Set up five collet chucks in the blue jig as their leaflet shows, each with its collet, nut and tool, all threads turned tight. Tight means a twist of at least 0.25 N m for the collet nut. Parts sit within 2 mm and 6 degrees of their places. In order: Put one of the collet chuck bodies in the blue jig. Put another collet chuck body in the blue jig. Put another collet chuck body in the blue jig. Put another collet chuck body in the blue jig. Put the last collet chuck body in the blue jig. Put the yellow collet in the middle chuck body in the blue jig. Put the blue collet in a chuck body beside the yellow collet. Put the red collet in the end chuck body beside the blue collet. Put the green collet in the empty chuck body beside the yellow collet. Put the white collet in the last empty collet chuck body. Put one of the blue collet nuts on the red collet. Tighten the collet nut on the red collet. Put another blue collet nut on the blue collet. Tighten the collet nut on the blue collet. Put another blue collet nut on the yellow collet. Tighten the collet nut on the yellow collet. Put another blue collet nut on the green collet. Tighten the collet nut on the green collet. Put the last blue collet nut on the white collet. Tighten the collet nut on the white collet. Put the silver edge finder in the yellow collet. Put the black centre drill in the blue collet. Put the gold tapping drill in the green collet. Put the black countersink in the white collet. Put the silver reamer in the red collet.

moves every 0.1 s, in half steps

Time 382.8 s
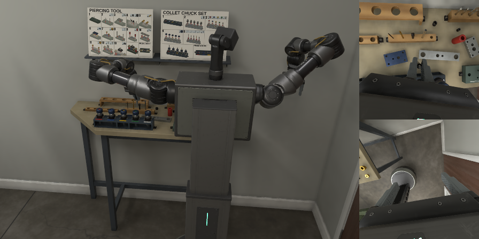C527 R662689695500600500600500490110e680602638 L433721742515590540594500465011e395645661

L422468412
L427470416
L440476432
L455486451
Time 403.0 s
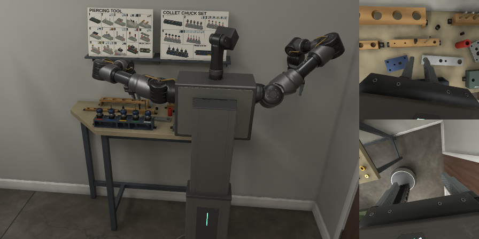C527 R663689695500600500600500490110e680602638 L433726754515591539594499465026e399646669

L497530582
L500534560
L504534538
L503530522
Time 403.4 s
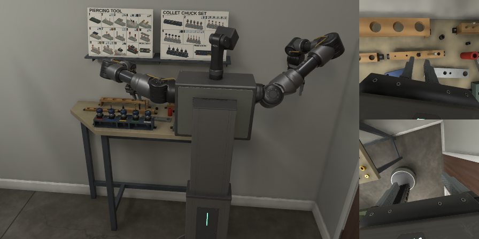C527 R663689695500600500600500490110e680602638 L433732765515591539594499465026e407649680

L501518509
hold
hold
hold
L504516507
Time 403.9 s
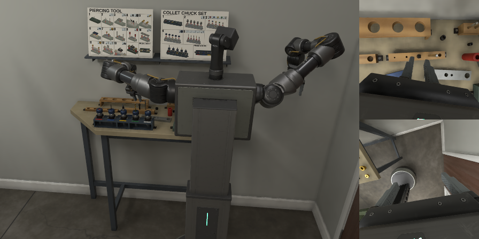C527 R663689695500600500600500490110e680602638 L433734766515591539594500465026e409650681

L507532514
L508544519501500502500
L507544522
L507538517
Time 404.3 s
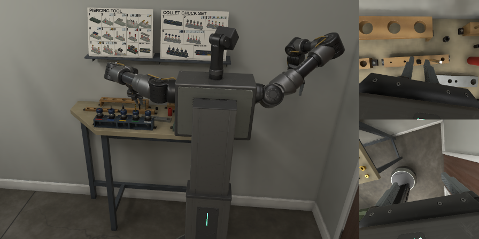C527 R663689695500600500600500490110e680602638 L435742769514591540594500465026e412654685

L505528511
L503516505
hold
L500500500
L500498500500500500474
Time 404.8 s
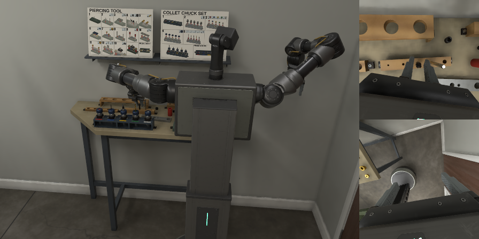C527 R662689695500600500600500490110e680602638 L435745771514591540594500465026e414657687

hold
hold
L500500500
hold
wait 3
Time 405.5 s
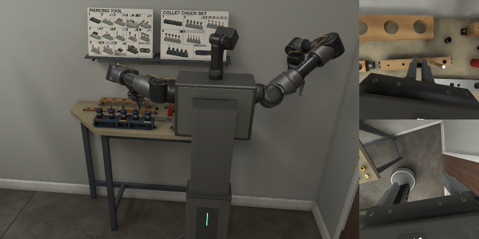C527 R663689695500600500600500490110e680602638 L435745771514591540594500465013e414657687

L500482500e498484501
L499460498
L501436497
L504428488
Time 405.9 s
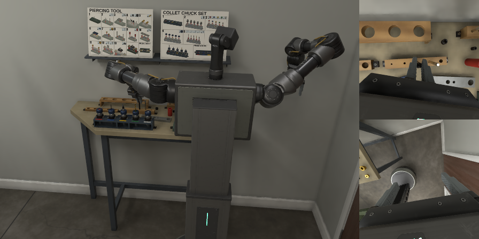C527 R662689695500600500600500490110e680602638 L435737770514591540594501465013e413652686

L512436468
L520450443
L526462420
L532464404
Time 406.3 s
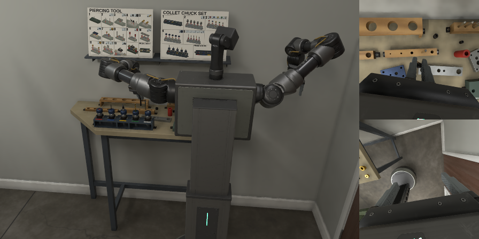C527 R663689695500600500600500490110e680602638 L439727759514590540594501466013e406647679

L536464396
L539462392e458486441
L539464392e468484449
L540464394e469488451
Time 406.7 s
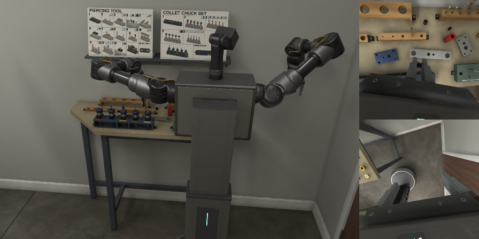C527 R662689695500600500600500490110e680602638 L447720738514590541594501465013e398644667

L538468398e478488460
L534470407
L526480425
L521488445
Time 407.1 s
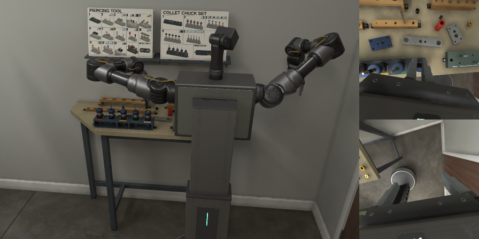C527 R663689695500600500600500490110e680602638 L453714722514590540594501465013e394643660

L512504468
L506516484
L503516493
L501508497
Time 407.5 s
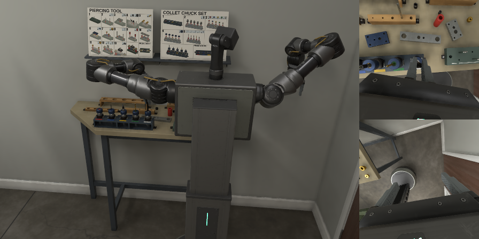C527 R662689695500600500600500490110e680602638 L454717719514591540594501465013e394643659

hold
hold
hold
L501506502
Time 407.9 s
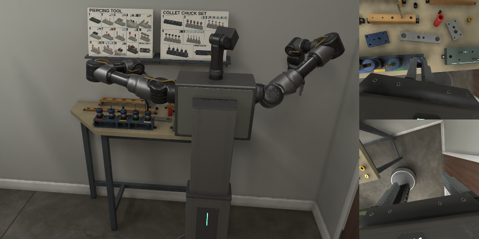C527 R663689695500600500600500490110e680602638 L454717718514591540594500465013e394643659

L501512504
L499516503499500498500
L500514500
hold
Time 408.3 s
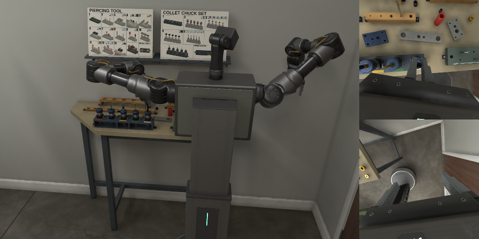C527 R662689695500600500600500490110e680602638 L454720719515591539594500465013e394644659

L500504500
hold
hold
hold
L500512500
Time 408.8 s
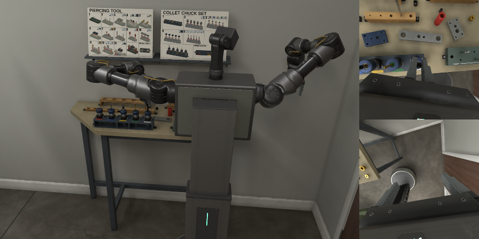C527 R663689695500600500600500490110e680602638 L454720719515591539594500465013e394645659

L500524500
L500532500
L500530500
L500526500
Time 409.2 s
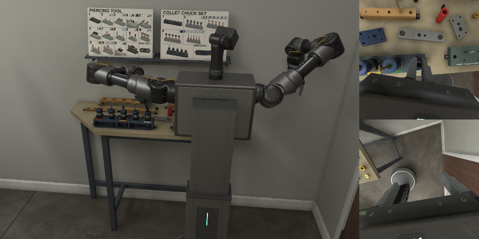C527 R662689695500600500600500490110e680602638 L454726719515591539594500465013e394647660

L500520500502500499512
hold
L500504500500500500500
hold
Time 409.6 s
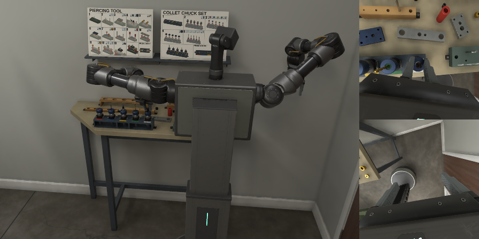C527 R662689695500600500600500490110e680602638 L454728719515591540594500465025e394648660

hold
hold
L500482500
L500466500501500502495
L498456511
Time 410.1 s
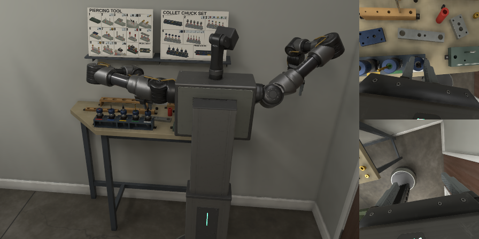C527 R662689695500600500600500490110e680602638 L454725719515591540594500465025e394647660

L494460523
L488478544
L486498562e514492524
L480516581e522492536
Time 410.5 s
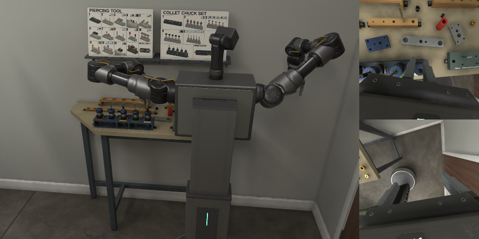C527 R663689695500600500600500490110e680602638 L452720726514591540594500465020e395645662

L475520596500500500500
L474522604
L474522604
L474522604
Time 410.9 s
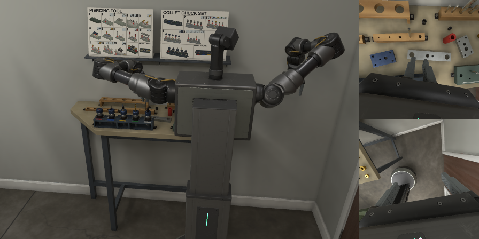C527 R663689695500600500600500490110e680602638 L447724746515591539594500465020e401645671

L475522599
L482526582
L491532559
L498532537
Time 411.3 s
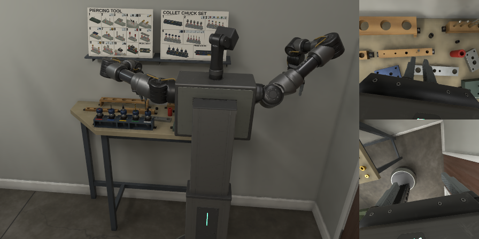C527 R662689695500600500600500490110e680602638 L443730762515591539594500465020e408648681

L502530521
L501518509
hold
hold
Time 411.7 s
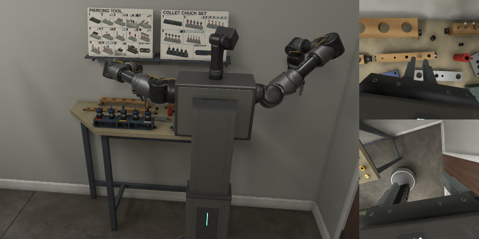C527 R662689695500600500600500490110e680602638 L443734765515591540594500465020e411650684

hold
L504516507
L507532514
L509546521
L507546522
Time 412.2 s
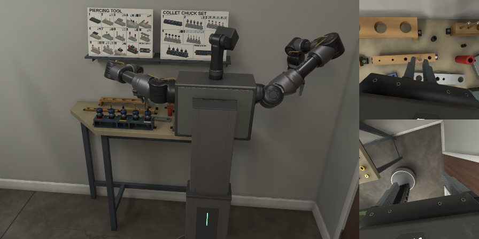C527 R663689695500600500600500490110e680602638 L444739767514591540594500465020e413653686

L507540517
L505530511
L502514506
hold
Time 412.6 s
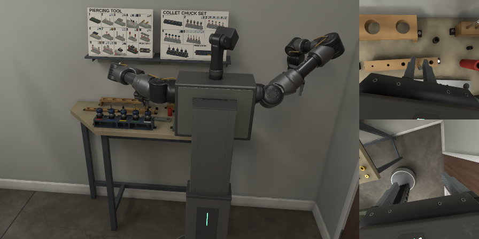C527 R663689695500600500600500490110e680602638 L445745770515591539594500465020e416656689

hold
L500500500500500500480
hold
hold
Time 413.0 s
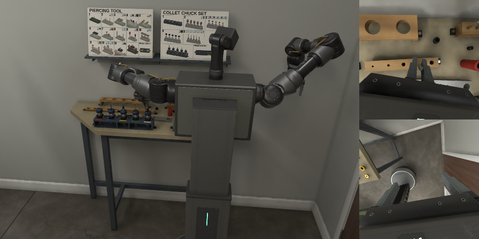C527 R663689695500600500600500490110e680602638 L445745770515591540594500465008e416656689

hold
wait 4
L502480499
L500458500e495472496
L497436499e493458493
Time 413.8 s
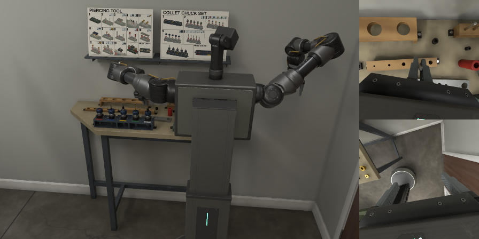C527 R662689695500600500600500490110e680602638 L446742770515591540594500465007e416654688

L490432492
L472442480
L449458467
L424470455
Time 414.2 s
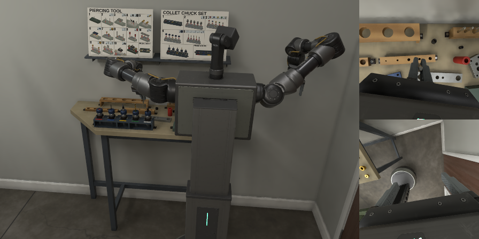C527 R663689695500600500600500490110e680601638 L441730767514591540594501465007e411648684

L410474445
L401474439
L399474435
L399472435
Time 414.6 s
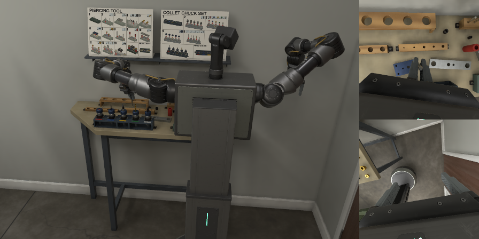C527 R662689695500600500600500490110e680601638 L422725755515591540594500465007e399646669

L400474437
L401474439
L401476439
L400474437
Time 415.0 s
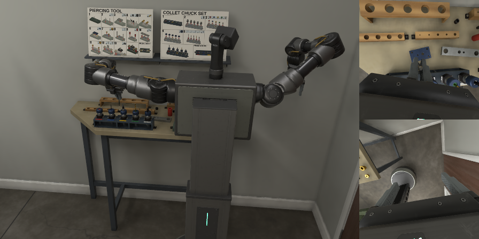C527 R662689695500600500600500490110e680601638 L403720743515591540594500465007e391647654

L400474437
L405474441
L413478445
L429484456
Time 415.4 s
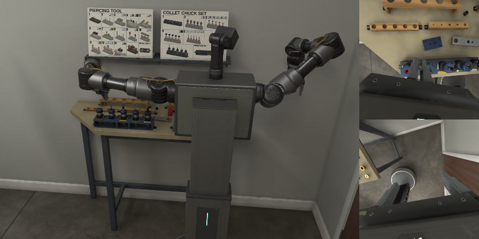C527 R662689695500600500600500490110e680601638 L384715731515591540594500465007e387649643

L446492466
L468506481
L483516489
L493516497
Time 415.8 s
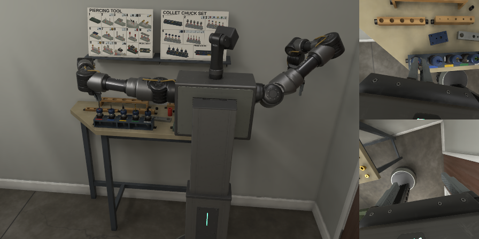C527 R662689695500600500600500490110e680601638 L377716726515591540594500465007e386650640

hold
hold
hold
hold
L501506502
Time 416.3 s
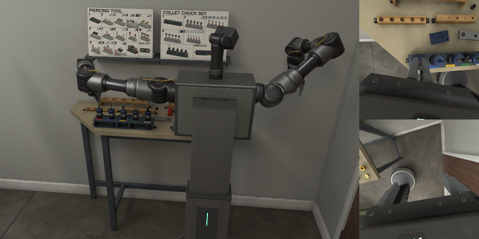C527 R662689695500600500600500490110e680601638 L376717726514591540594500465007e386650640

L502512503
L501516502
L500514500
hold
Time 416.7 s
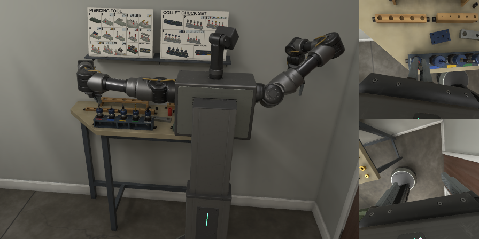C527 R662689695500600500600500490110e680601638 L377720726515591539594500465007e386650641

L501502502502500499500
hold
hold
L500512500
L500524500
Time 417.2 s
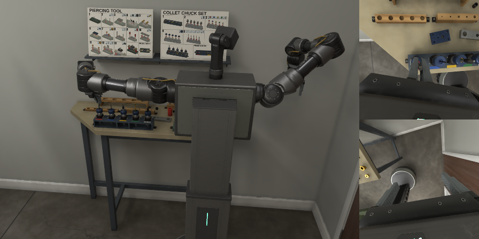C527 R662689695500600500600500490110e680601638 L377720726515591540594500465007e386650641

L500534500
L500532500
L500526500
L500520500500500500513
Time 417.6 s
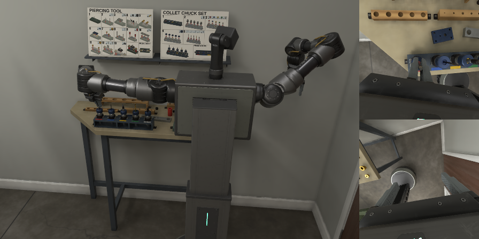C527 R662689695500600500600500490110e680601638 L377726726515590540594500465007e386652641

hold
hold
hold
hold
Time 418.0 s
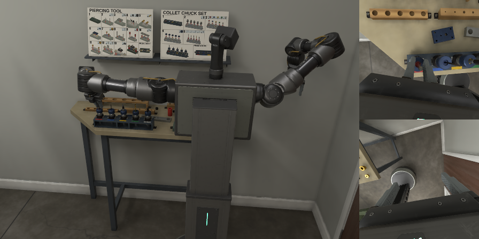C527 R663689695500600500600500490110e680601638 L377728726515590540594500465020e386652641

hold
hold
L497482492
L495462482498500501540
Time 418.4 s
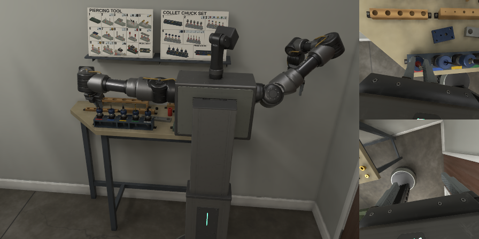C527 R662689695500600500600500490110e680601638 L376727726515591540594500465020e386652641

L492436470497500502500
L493426461495500503500
L496436465492500503500
L498460472489500502500
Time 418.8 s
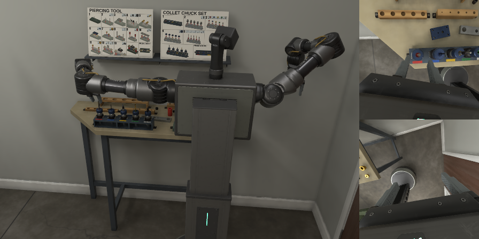C527 R662689695500600500600500490110e680601638 L375714719513592538594501466051e385651636

L501476483488502503500
L501482487486502504500
Re499500498 L501482487489500505500e504478514
L502482484489500505500e507470510
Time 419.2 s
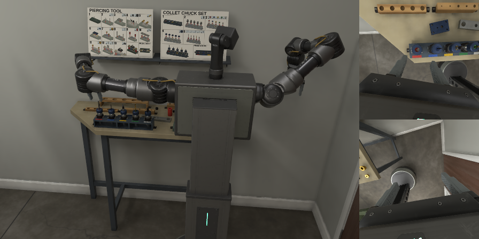C527 R662689695500600500600500490110e680601638 L375711716511595530594500465060e386649639

L502478482489500505500e505460504
L498476479489500505500e505456504
L497486485
hold
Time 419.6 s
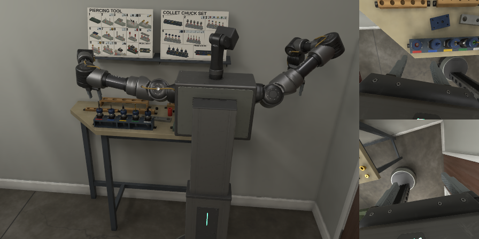C527 R663689695500600500600500490110e680601638 L375707713509597525594500465060e387642639

hold
hold
hold
hold
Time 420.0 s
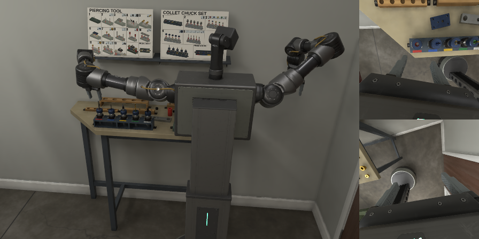C527 R662689695500600500600500490110e680601638 L375707713509597524594500465060e387642639

hold
hold
hold
hold
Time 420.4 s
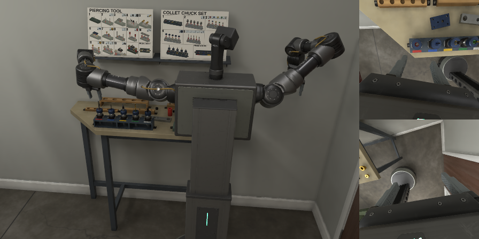C527 R663689695500600500600500490110e680601638 L375707713509597524594500465060e387642639

hold
hold
hold
hold
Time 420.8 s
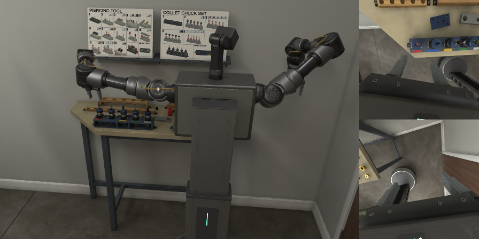C527 R662689695500600500600500490110e680601638 L375707713509597524594500465060e387642639

hold
hold
hold
hold
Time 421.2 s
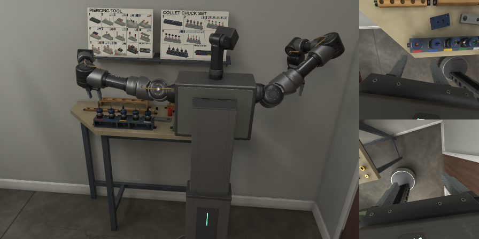C527 R663689695500600500600500490110e680601638 L375707713509597524594500465060e387642639

done
